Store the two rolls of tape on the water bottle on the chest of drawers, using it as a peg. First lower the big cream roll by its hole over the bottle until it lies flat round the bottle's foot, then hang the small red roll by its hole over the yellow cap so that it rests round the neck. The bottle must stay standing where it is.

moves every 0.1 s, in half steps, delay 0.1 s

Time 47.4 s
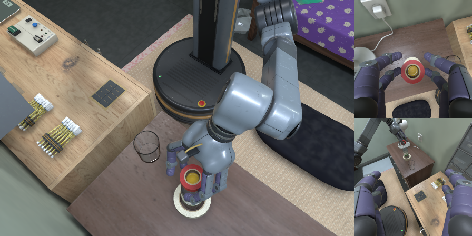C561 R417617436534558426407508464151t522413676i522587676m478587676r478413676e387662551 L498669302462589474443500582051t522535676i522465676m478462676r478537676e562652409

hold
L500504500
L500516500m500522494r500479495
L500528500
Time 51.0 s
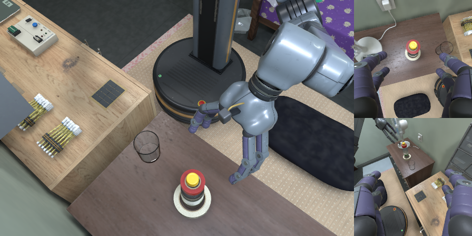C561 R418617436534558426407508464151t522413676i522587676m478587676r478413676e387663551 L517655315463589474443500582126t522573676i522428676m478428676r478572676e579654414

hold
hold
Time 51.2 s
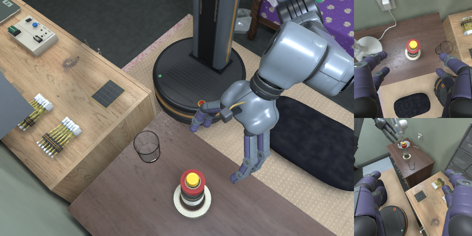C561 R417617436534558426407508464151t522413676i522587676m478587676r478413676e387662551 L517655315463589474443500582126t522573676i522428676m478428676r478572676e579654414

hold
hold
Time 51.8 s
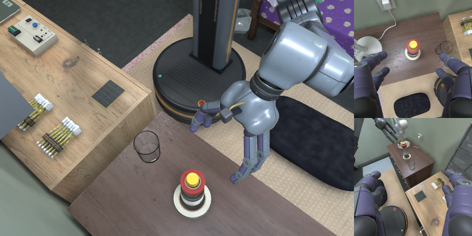C561 R417617436534558426407508464151t522413676i522587676m478587676r478413676e387662551 L517655315463589474443500582126t522573676i522428676m478428676r478572676e579654414

hold
hold
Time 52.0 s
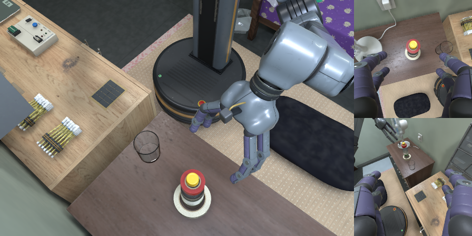C561 R417617436534558426407508464151t522413676i522587676m478587676r478413676e387662551 L517655315463589474443500582126t522573676i522428676m478428676r478572676e579654414

done
